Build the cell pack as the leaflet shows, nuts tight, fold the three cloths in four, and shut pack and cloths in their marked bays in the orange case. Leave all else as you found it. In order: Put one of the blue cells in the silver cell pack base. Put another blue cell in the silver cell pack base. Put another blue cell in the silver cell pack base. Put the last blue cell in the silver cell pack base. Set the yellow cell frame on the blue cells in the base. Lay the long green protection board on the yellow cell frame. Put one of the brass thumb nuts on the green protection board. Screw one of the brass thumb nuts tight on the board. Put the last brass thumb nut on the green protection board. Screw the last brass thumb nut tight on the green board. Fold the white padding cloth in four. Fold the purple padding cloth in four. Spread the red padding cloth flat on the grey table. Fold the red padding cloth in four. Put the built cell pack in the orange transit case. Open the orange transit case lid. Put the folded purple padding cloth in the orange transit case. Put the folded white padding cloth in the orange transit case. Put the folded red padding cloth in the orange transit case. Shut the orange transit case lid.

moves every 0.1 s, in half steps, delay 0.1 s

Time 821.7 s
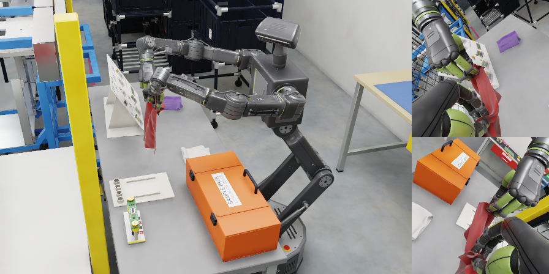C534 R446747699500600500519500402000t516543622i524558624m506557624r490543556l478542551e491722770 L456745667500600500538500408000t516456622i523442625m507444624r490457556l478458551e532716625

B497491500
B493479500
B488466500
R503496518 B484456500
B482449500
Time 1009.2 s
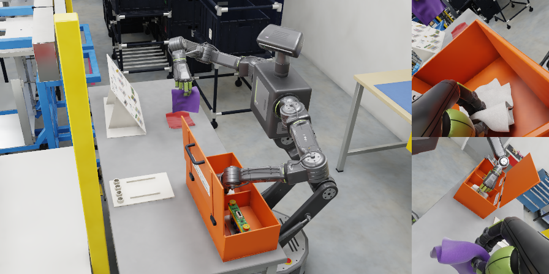C534 R483753717500600501528501404002t516541622i524559624m506559624r490543556l478542551e505739797 L525808605497600507532507406000t516458623i523442625m506444625r490458556l478458551e601741565

Lt499508502i501497501m501495501r500501506l501503507
Lt500509502i501497501
Lt500506501r500500502l500501504
Lt500505500i500496500m500496500r500500502
L502500501
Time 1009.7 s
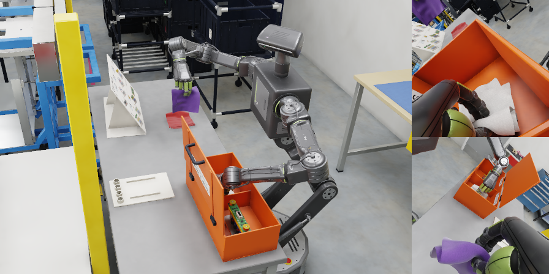C534 R483753717500600501528501404002t516541622i524559624m506559624r490543556l478542551e505739797 L525809604497600507532507406013t515468625i524439626m507439626r490459564l479461559e601741565

Lr500500502
Lr500501501
Lt500503500i500497500m500497500r500501501
hold
L500498500
hold
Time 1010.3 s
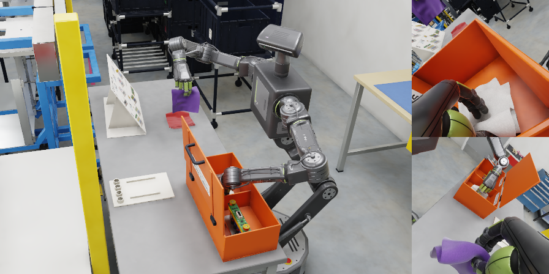C534 R483753717500600501528501404002t516541622i524559624m506559624r490543556l478542551e505739797 L525809604497600507532507406023t515472624i524434626m507434625r490460566l478461559e601741565

L502498501t500504500i500497500m500497500
hold
L502500501
hold
Lt500502500i500497500m500497500
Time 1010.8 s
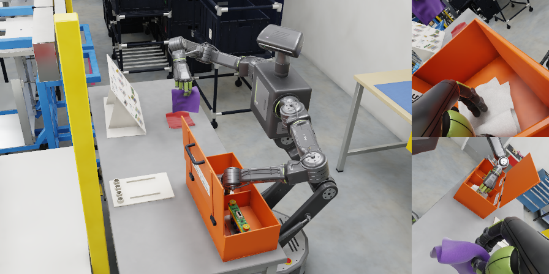C534 R483753717500600501528501404002t516541622i524559624m506559624r490543556l478542551e505739797 L525809604497600507532507406030t515476624i524431626m507431625r490460566l478461559e601741565

hold
hold
hold
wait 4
L502496499498500499500t501501500
L501492498493500498500
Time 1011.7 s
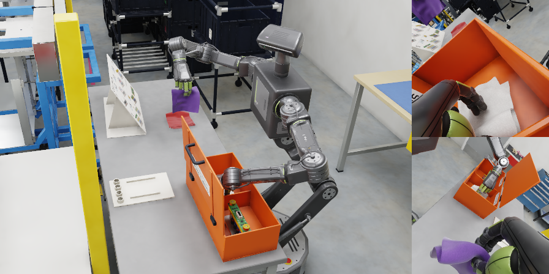C534 R483753717500600501528501404002t516541622i524559624m506559624r490543556l478542551e505739797 L525809604497600507532507406035t514478624i524428626m507428625r490460566l478461559e601741565

L501490498493502498500t500502500i500498500m500498500
L504488499493502498500t500502500
L504488499493500498500
L504486499493500498500t500502500
L502486499493500498500t500501500
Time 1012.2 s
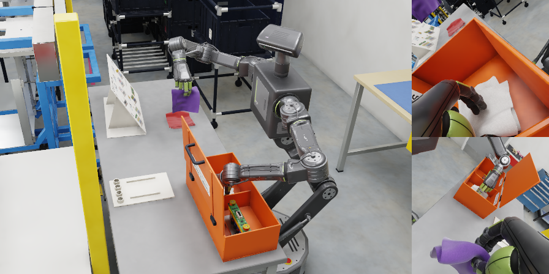C534 R483753717500600501528501404002t516541622i524559624m506559624r490543556l478542551e505739797 L526807603500600501532501405039t515480624i524426626m507426625r490460566l478461559e601741565

L502488499
L502488499498500499500
L502486499
L502486499
L502486499
